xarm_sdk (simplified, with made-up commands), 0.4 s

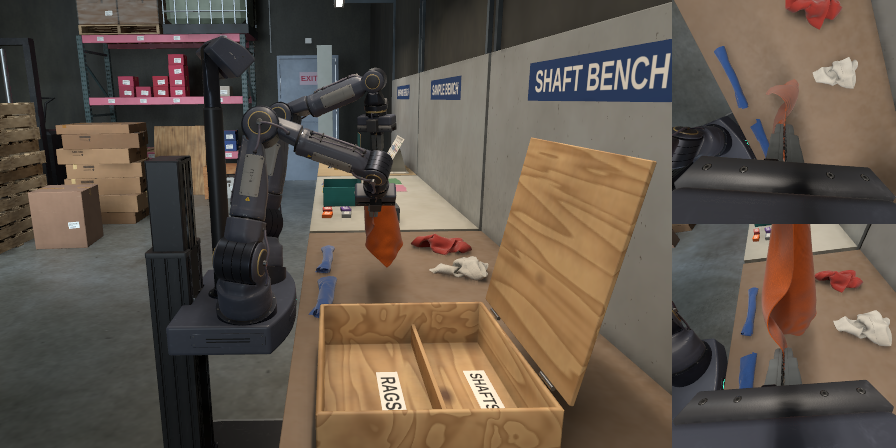R 411 45 1050, 2 74 -67, 100 -2 0, 2. L 436 188 1204, 7 12 -99, 89 -46 1, 2. Base. Camera 294 -1454 1374, 0 97 -23, 100 -1 -1
right.set_servo_cartesian([411.3, 45.3, 1050.5, -179.8, -47.7, 88.5])
right.set_gripper_position(15)
left.set_servo_cartesian([436.3, 187.9, 1203.9, 179.4, -8.0, 62.8])
left.set_gripper_position(16)
base.move(0.0, 0.0, 0.0)

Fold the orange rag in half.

right.set_servo_cartesian([406.7, -8.9, 1067.4, -180.3, -35.4, 89.6])
right.set_gripper_position(0)
left.set_servo_cartesian([427.4, 163.4, 1182.6, 179.7, 1.5, 70.6])
left.set_gripper_position(0)
base.move(-0.2, 0.0, 0.0)
